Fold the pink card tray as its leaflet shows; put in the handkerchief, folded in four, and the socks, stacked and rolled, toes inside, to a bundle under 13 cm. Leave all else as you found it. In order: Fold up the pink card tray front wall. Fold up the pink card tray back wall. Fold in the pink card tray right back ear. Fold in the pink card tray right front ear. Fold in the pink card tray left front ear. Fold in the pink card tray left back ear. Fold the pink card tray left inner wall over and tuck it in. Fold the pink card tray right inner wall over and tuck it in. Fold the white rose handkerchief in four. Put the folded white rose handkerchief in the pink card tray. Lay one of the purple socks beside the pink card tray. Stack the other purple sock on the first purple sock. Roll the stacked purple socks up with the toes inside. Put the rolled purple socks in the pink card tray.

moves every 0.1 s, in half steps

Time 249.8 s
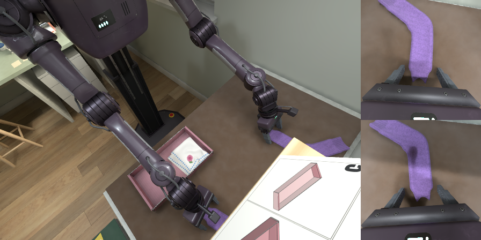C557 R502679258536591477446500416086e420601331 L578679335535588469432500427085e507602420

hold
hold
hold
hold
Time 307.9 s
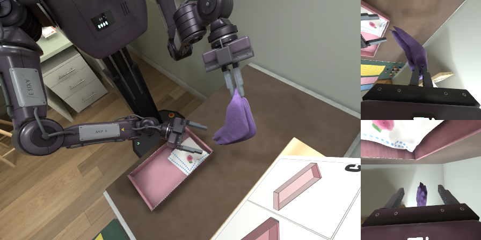C557 R502648319595521475525500597089e395584299 L524589320522571433590459487008e482610411

hold
hold
hold
hold
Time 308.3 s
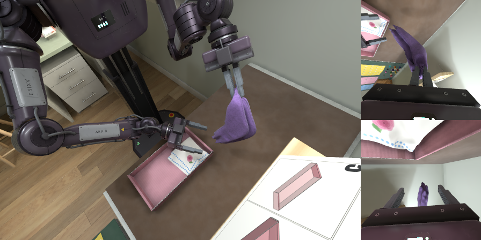C557 R502648319595521475525500597089e395584299 L524589321522571433590459487008e482610411

hold
hold
R506494502500500500497
R514490500
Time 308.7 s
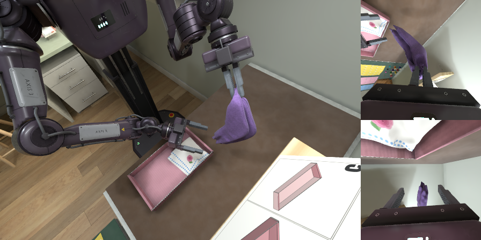C557 R503648319595521475525500597089e395584299 L524589320522571433590459487008e482610411

R520488501
R526486499498500500491
R532484499
R536484499500500500496
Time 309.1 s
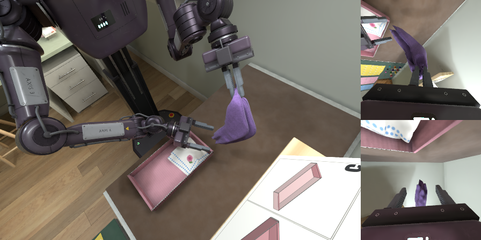C557 R508645319595521475525501597077e398583299 L524589320522571433590459487008e482610411

R538484499
R538486497500500500495
R538488497
R538490497500500500496
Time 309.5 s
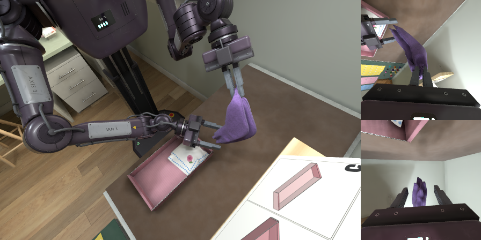C557 R518642318595521475525500597064e402583300 L524589321522571433590459487008e482610411

R534494497
R528496497500500500496
R522496499
R516496499
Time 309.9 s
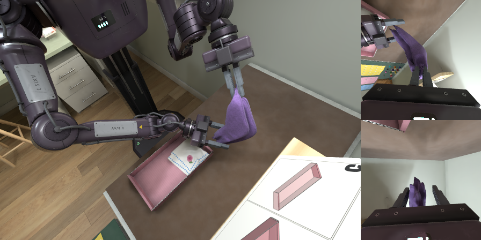C557 R524642316595521475525500597060e406583301 L524589321522571433590459487008e482610411

R508496500
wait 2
R500498502500500500460
R500498502500500500460
R500498502500500500460
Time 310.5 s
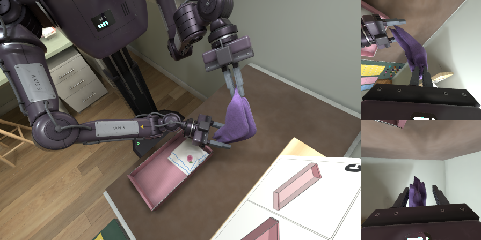C557 R525642316595521475525500597057e407583301 L524589321522571433590459487008e482610411

hold
R498500502500500500460
R498500502500500500465
hold
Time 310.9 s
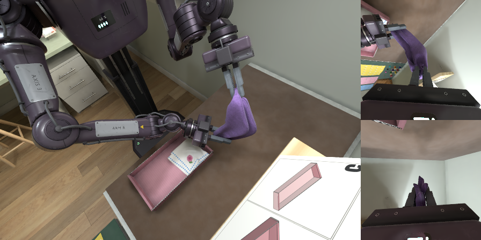C557 R525642316595521475525500597020e407583301 L524589321522571433590459487008e482610411

hold
hold
hold
hold
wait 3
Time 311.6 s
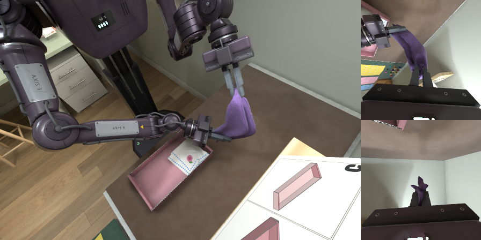C557 R525642316595521475525500597004e407583301 L524589321522571433590459487008e482610411

R498498502510502496500 L496496502
R498498502522504495500 L492496502500500502500
R498498502532506491500 L490496504
R500498502540510489500 L490496504502500502500
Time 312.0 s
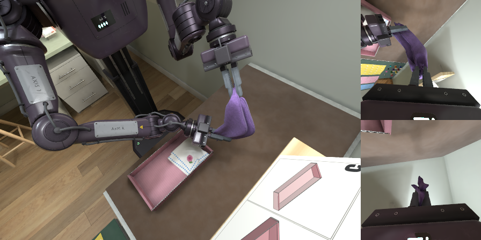C557 R525642316595521476528480594004e405584302 L522588321521571433591460487008e483610412

R498498500546512488500 L488496504
R498498502553512486500 L488496504502500502500
R498500502556512486500 L488496504502500504500
R500498502558512486500e488514510 L488496504500502504500
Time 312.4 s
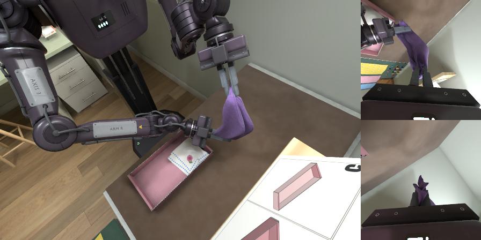C557 R525642316595521475533441574004e401589304 L520588321520573434592463486008e486609412

R500498502561512484500 L488498506500502504500
R498498502563514482500 L488500508502502504500
R498500502565514484500 L492500508502500504500
R498498502565514484500 L494500506502500504500
